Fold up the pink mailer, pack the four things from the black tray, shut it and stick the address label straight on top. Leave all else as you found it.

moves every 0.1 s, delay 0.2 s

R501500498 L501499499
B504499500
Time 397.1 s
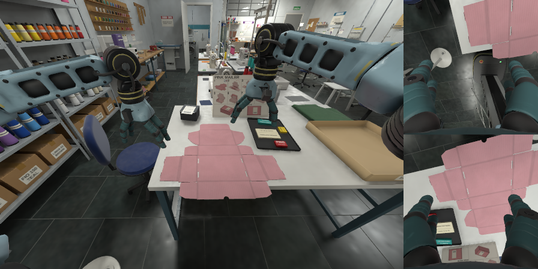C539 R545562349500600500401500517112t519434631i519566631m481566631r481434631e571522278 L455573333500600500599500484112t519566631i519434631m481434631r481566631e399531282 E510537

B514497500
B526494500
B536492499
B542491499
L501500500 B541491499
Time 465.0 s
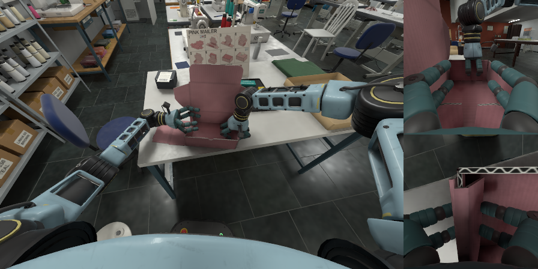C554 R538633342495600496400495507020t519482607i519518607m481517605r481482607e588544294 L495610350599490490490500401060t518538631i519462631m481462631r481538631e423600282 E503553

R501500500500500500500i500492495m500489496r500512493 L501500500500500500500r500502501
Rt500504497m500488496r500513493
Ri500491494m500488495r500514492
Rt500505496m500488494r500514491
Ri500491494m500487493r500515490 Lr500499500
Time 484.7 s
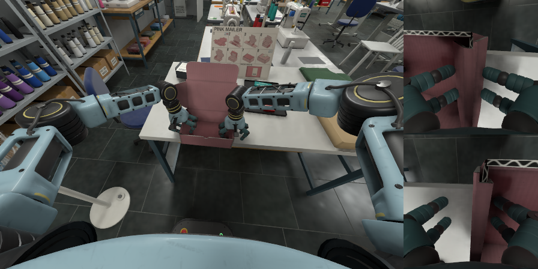C554 R538632344510600499401510506065t519460625i519541625m481541625r481459624e582544296 L483630349526596493404526509029t519520607i519475613m481479608r481520608e416562298 E503553

L499506500501500510500t500486491i500513488m500517491r500481488
L498507500501500510500i500512489m500516492
L497509500501500510500
L496510500501500510500
L495511501500499510500i500513489m500517489r500481485
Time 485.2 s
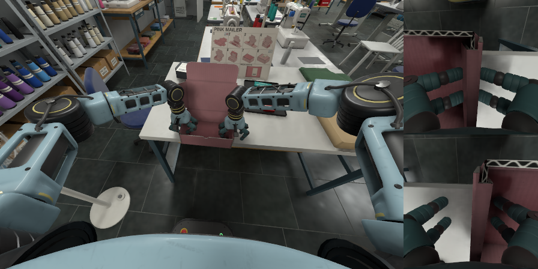C554 R538632345510600499401510507065t519460625i519541625m481541625r481459624e582545297 L481631349514599494401514510014t519516607i519485607m481485604r481516606e420561301 E503553

L494512501500499509500
Rm500497501 L494513501499499508500
R501507499499499497500 L494514501
Ri500502501m500496501
Ri500501501m500495501
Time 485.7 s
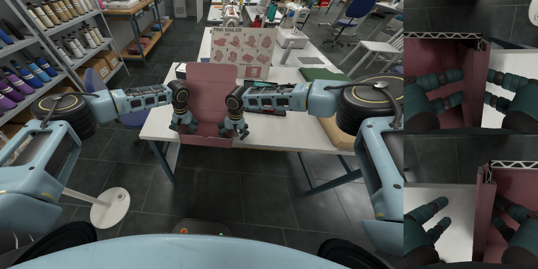C554 R538632345510600500401510507067t519460625i519542625m481542625r481459624e581545298 L480631350502600497401502511015t519516607i519485605m481485603r481516607e423560303 E503553

hold
Ri500500501m500494501
hold
Ri500500501m500494501
Ri500500501m500494501
Ri500499501
Rm500493500 L494513501
Ri500499501 L494511501
L494509501
Ri500498501
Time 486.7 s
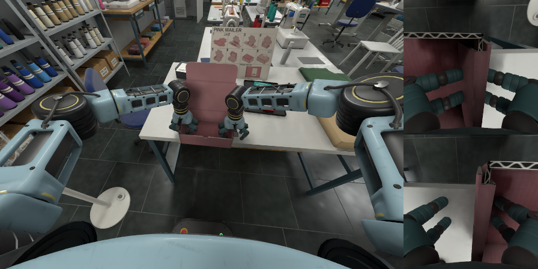C554 R538632345510600500401510507066t519460625i519542625m481541625r481459624e581545298 L480631350501600497401501511014t519515607i519485605m481485603r481515607e424559303 E503553

hold
hold
Rm500498501 Li500512492m500517491
hold
Ri500499502m500500501 Lt500489493i500508496m500515493r500485489
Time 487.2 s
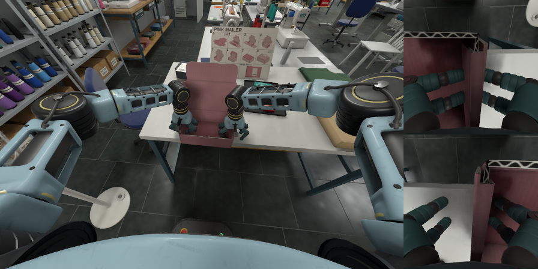C554 R538632345510599499401510506065t519460625i519541624m481538625r481459624e581545297 L480632350500600497401501510008t519512606i519488603m481488602r481512606e424559302 E503553

R502507498m500501501 Lr500485490
Rm500502501 Li500508495m500515492
Rm500502501 Lm500515490
Rm500503500 Lm500516490
Rm500504500 L500507501499499501500t500493495i500505497m500513493r500489493
L500510502499500503500t500495497i500502499m500510496r500491495
Rm500505500 L501512503500500505500t500496498i500500501m500508497r500493497
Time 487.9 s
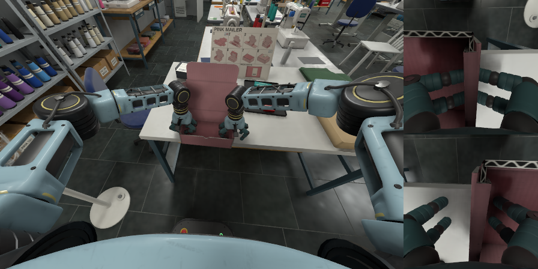C554 R538632345510599499401510506065t519460625i519540625m481537625r481459624e581545297 L479632350499600496401500510003t519509606i519490603m481490603r481509605e425559302 E503553

L501513503500500506500t500497499i500499501m500507500r500494497
R502494499m500504501 L501514503i500499502m500506501r500495498
R502472500 L500517502i500499502m500505501
R503451499i500500501m500501500e508472492 L500520502i500499501
R504438496i500500499m500499500e512466488 L500518500t500497499
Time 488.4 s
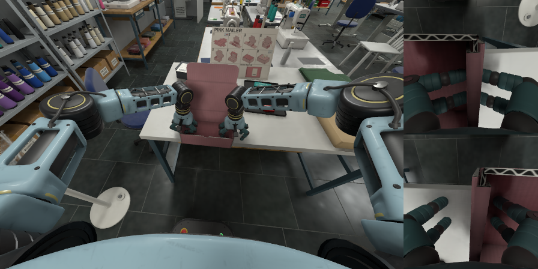C554 R538632345511599499401511507064t519460625i519540625m481541625r481460624e581545298 L479633351494600497401494511005t519510605i519489603m481490602r481510605e428560304 E503553

R512440484m500498499e522466482 L500514498499499501500
R523448472500499500500i500501499e533469475 Lt500499500r500495499
R535462464499498501500 L500511498r500496499
R545475460498496502500 L500509498i500499501m500505500
R550484459498494503500 L500506498
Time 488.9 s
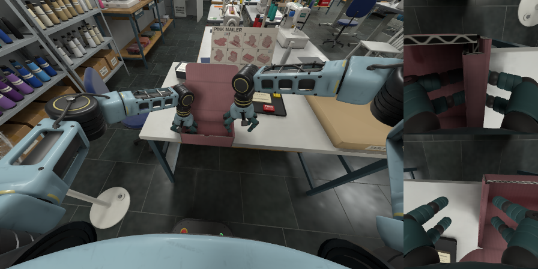C554 R542610340512599500401512506064t519460625i519540625m481541625r481460624e589532291 L479636351493600497401493511006t519509605i519487604m481490604r481510605e429561303 E503553

R553489458498493503500 L500503498
R553490457499492503500 L500502498
R553490457499492503500
R553490457499492503500
R553491457498492503500
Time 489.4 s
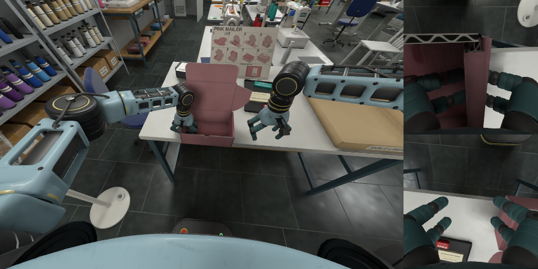C554 R560603325508600500400508499065t519460625i519541625m481541624r481460624e612530271 L479635350493600496401493511007t519510606i519486605m481490605r481510605e428560303 E503553

R553492457498492502500 Lm500504499
R553491457498492502500 Li500499500r500496498
R553491457499492502500
R552491458499492503500
R541494466498494502500
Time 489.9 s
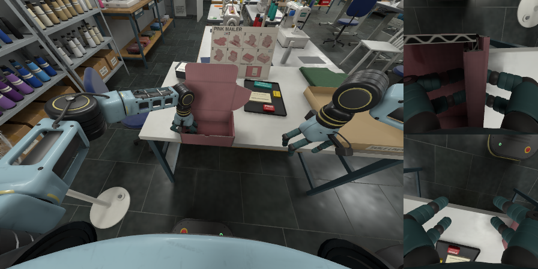C554 R583599307503600501401503487065t519460625i519541625m481541624r481460624e628545243 L479635350492600496401493511007t519510606i519486605m481490605r481510606e428560302 E503553

R525497478
hold
R502499497
hold
hold
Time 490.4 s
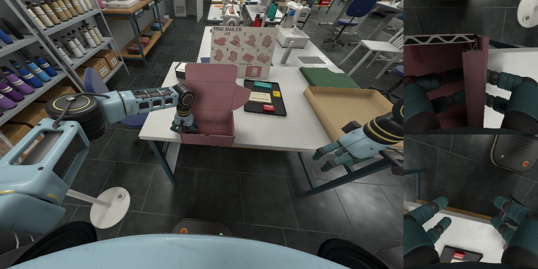C554 R600596294499600500402499478065t519460625i519541625m481541624r481460624e629560226 L479635350492600496401493510008t519510606i519485605m481490605r481510606e428561303 E503553

hold
Lt500499500
Lr500496499
R499499499
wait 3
Lm500503500 B503500500
B511500501
B521499501
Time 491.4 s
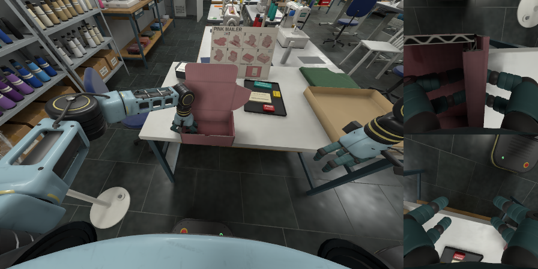C554 R601596294500600499402500478065t519460625i519541625m481541624r481460624e629560226 L479635350492600496401493511008t519510607i519485605m481490605r481511606e428561303 E503553

Li500499500r500497498 B531499502
Li500499501 B539499502
Lt500500499 B546499502
Li500499501m500503500r500497499 B551499503
B554499503
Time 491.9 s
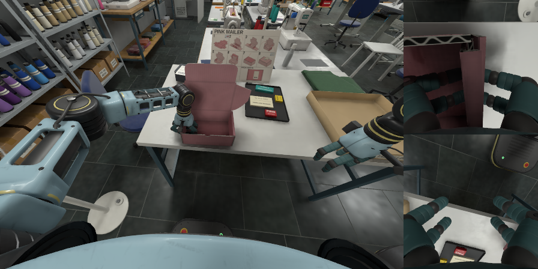C554 R601596294500600499402500478065t519460625i519541625m481541624r481460624e629560227 L479635350492600496401493510008t519509607i519485605m481490606r481511606e428561303 E503553

Lt500499500 B555498503
Li500501499m500504498r500495497 B553498503
Lt500498500i500502499m500505498 B549499503
B543499503
Lt500500499m500504498 B536499502
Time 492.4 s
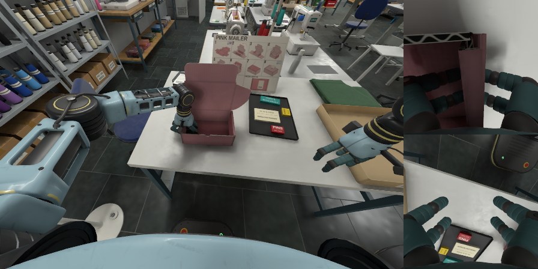C554 R601596294500600499402500478065t519460625i519541625m481541624r481460624e629560226 L479635350492600496401493510009t519510607i519484606m481490606r481511607e428561302 E503553

Lt500501500i500499500m500503499r500497498 B527499501
Li500498501r500497499 B516500501
hold
Lt500499500i500499500r500496498
Li500501499m500504498r500495497
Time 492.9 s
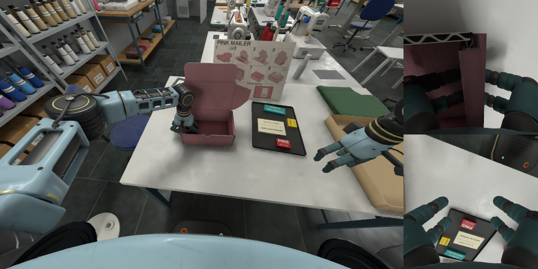C554 R601596293500600499402500478065t519460625i519541625m481541624r481460624e629560225 L479635349492600496401493510008t519510607i519485606m481490606r481511606e428560302 E503553

hold
hold
hold
Lr500496498
Li500499501m500503499
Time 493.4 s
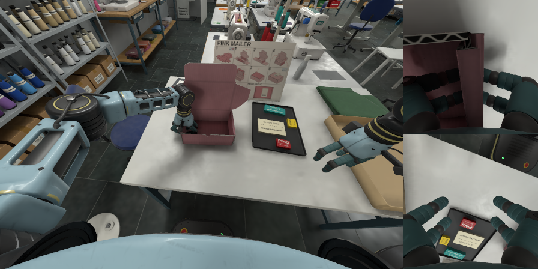C554 R601596294500600499402500478065t519460625i519541625m481541624r481460624e629560226 L479635350492600496401493510009t519510607i519485605m481490606r481511606e428561303 E503553

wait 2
L499506497500496500500m500502499r500497498
L500511495499493499500m500501500r500499500
L500512494499493499500t500501500i500499499m500499500r500501500
L499510495t500503500i500497499m500496500r500504500
L499503496499498498500t500506500i500495500m500494501r500506500
L499493496499499496500t500512501i500493503m500488502r500511501
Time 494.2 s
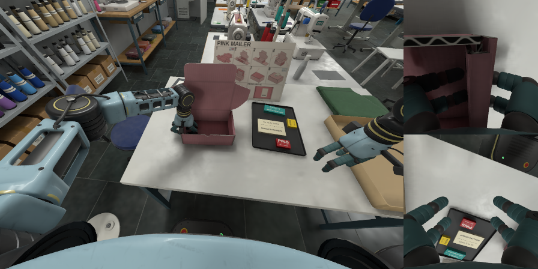C554 R601596294500600499402500478065t519460625i519541625m481541624r481460624e629560226 L479636350493600496400493505010t519511607i519484606m481490606r481512607e428561303 E503553

L499475497500500494500t500513501i500496503r500509502
L499455498500500494500t500508501m500493502
L499438499t500502501i500499502e487473498
L497432496500500497500i500499501m500499501r500501501e487471497
L483439482e472473490
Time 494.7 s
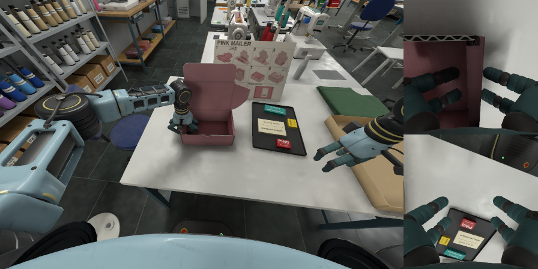C554 R601596294500600499402500478065t519460625i519541625m481541624r481460624e630560226 L479630348498600495400498504030t519524608i519478608m481478608r481522608e424559301 E503553

L466451467500500498500e452478479
L452465452500500496500e437485467
L447474443500500494500
L446481438500500492500
L447484437501500491500
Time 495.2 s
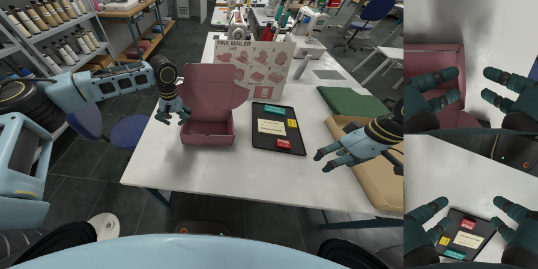C554 R600596294500600499402500478065t519460625i519541625m481541624r481460624e629560226 L471607340502600497400502504030t519523609i519477609m481477609r481523609e409548295 E503553

L447485437501501490500
L450487440500501491500
L465491456
L481495476499500497500
L494498491
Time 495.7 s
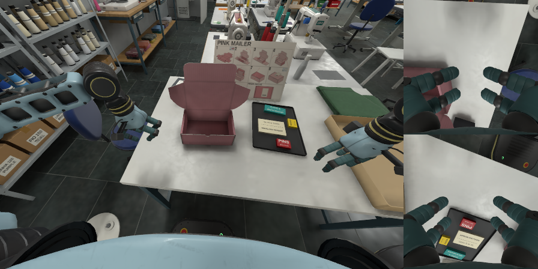C554 R601595294500600499402500478065t519460625i519541625m481541624r481460624e630560226 L452600317514599500401514504030t519523609i519477609m481477609r481523609e382550267 E503553

L499500498
hold
hold
hold
hold
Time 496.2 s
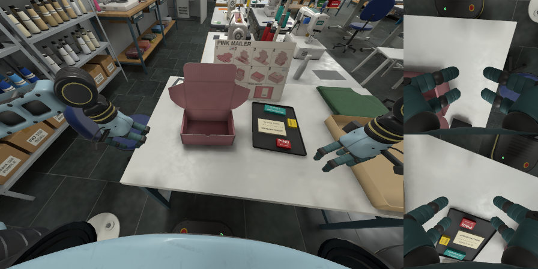C554 R601596294500600499402500478065t519460625i519541625m481541624r481460624e630560226 L446598309517598500402517504030t519523609i519477609m481477609r481523609e379551258 E503553

L498499499
hold
hold
hold
hold
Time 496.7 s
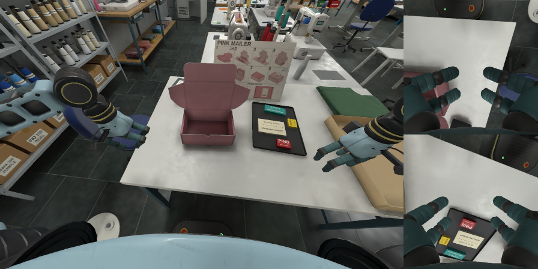C554 R601595294500600499402500478065t519460625i519541625m481541624r481460624e630560226 L445598309517598499402517504030t519523609i519477609m481477609r481523609e379551258 E503553

Lt500501503i500498503m500498503r500502503
Lt500510513i500489513m500489513r500511513
Lt500524520i500473521m500473521r500526521
Lt500537518i500465519m500465519r500535519
Lt500532510i500468511m500467512r500532511
Li500481504m500481504r500519504
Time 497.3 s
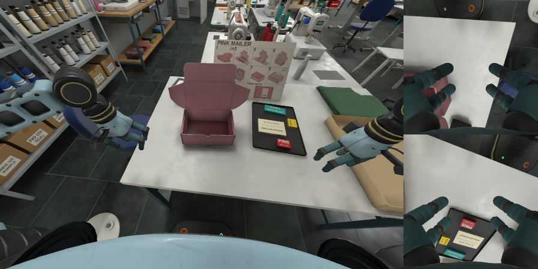C554 R601595294500600499402500478065t519460625i519541625m481541624r481460624e630560226 L445598309517598499402517504061t519539625i519462625m481462624r481538624e379551258 E503553

Lt500508500i500489500m500489500r500511500
hold
hold
Rt500499501i500501500m500501501r500499501
Rt500492504i500507503m500507504r500492504 Lm500499500
Rt500485506i500517506m500516507r500484507
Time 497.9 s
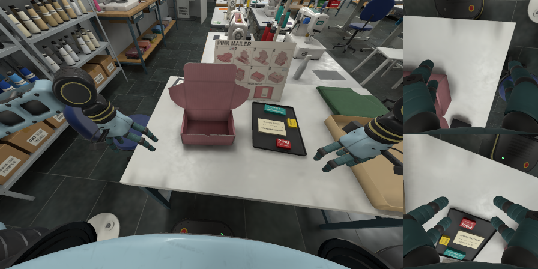C554 R601595294500600499402500478065t519460625i519541625m481541624r481460624e630560226 L445598309517598499402517504112t519566631i519434631m481435631r481566631e379551258 E503553

Rt500479505i500521506m500522506r500478506
Rt500485504i500519504m500516504r500484504
Rt500489501i500512501m500512501r500488501
Rt500495500
hold
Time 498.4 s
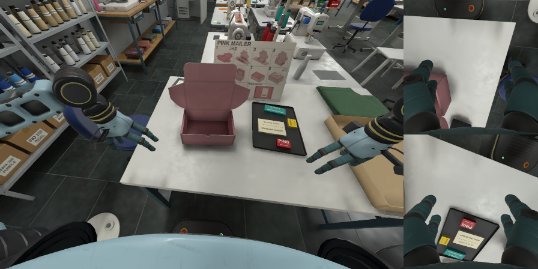C554 R601595294500600499402500478109t519438632i519563632m481562632r481438632e630560226 L445598309517598499402517504112t519566631i519434631m481434631r481566631e379551258 E503553

hold
B501498504
B503494516
L500500499 B507488533
B511482548
B514477559
